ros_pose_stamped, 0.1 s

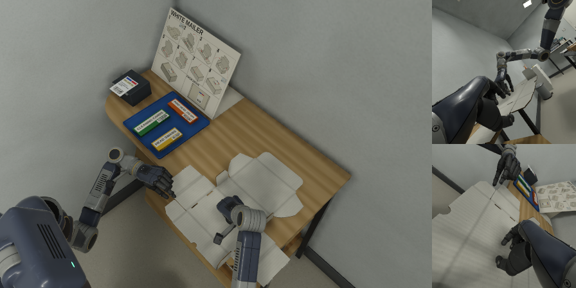R 537 -31 867, 14 -2 -99, 12 99 0, 14, tips 14 25 123, 16 65 124, 7 43 73, -10 40 65, -21 39 58. L 442 173 878, 21 -74 -64, -17 62 -77, 25, tips 15 -19 125, 15 -74 126, 6 -44 74, -10 -40 66, -21 -39 59. Base. Camera 138 -393 2019, 41 43 -80, 73 -68 0
right_pose: {position: {x: 0.5373, y: -0.0314, z: 0.8666}, orientation: {x: 0.062, y: 0.995, z: -0.005, w: 0.073}}
right_gripper: {position: 0.0140}
right_thumb: {thumb_x: 0.0141, thumb_y: 0.0252, thumb_z: 0.1229}
right_index: {index_x: 0.0156, index_y: 0.0651, index_z: 0.1237}
right_middle: {middle_x: 0.0065, middle_y: 0.0432, middle_z: 0.0725}
right_ring: {ring_x: -0.0098, ring_y: 0.0404, ring_z: 0.0647}
right_little: {little_x: -0.0215, little_y: 0.0391, little_z: 0.0583}
left_pose: {position: {x: 0.4423, y: 0.1731, z: 0.8783}, orientation: {x: -0.124, y: 0.898, z: -0.418, w: 0.060}}
left_gripper: {position: 0.0246}
left_thumb: {thumb_x: 0.0153, thumb_y: -0.0194, thumb_z: 0.1247}
left_index: {index_x: 0.0150, index_y: -0.0745, index_z: 0.1255}
left_middle: {middle_x: 0.0061, middle_y: -0.0437, middle_z: 0.0742}
left_ring: {ring_x: -0.0097, ring_y: -0.0399, ring_z: 0.0662}
left_little: {little_x: -0.0212, little_y: -0.0393, little_z: 0.0593}
base: {forward: 0.0000, left: 0.0000, turn_left: 0.000}

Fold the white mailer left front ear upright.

right_pose: {position: {x: 0.5371, y: -0.0319, z: 0.8501}, orientation: {x: 0.062, y: 0.996, z: -0.009, w: 0.067}}
right_gripper: {position: 0.0231}
right_thumb: {thumb_x: 0.0152, thumb_y: 0.0201, thumb_z: 0.1248}
right_index: {index_x: 0.0148, index_y: 0.0726, index_z: 0.1254}
right_middle: {middle_x: 0.0065, middle_y: 0.0433, middle_z: 0.0724}
right_ring: {ring_x: -0.0098, ring_y: 0.0404, ring_z: 0.0649}
right_little: {little_x: -0.0209, little_y: 0.0392, little_z: 0.0581}
left_pose: {position: {x: 0.4450, y: 0.1562, z: 0.8593}, orientation: {x: -0.123, y: 0.891, z: -0.432, w: 0.061}}
left_gripper: {position: 0.0244}
left_thumb: {thumb_x: 0.0155, thumb_y: -0.0199, thumb_z: 0.1248}
left_index: {index_x: 0.0149, index_y: -0.0740, index_z: 0.1255}
left_middle: {middle_x: 0.0060, middle_y: -0.0437, middle_z: 0.0738}
left_ring: {ring_x: -0.0097, ring_y: -0.0399, ring_z: 0.0663}
left_little: {little_x: -0.0212, little_y: -0.0393, little_z: 0.0591}
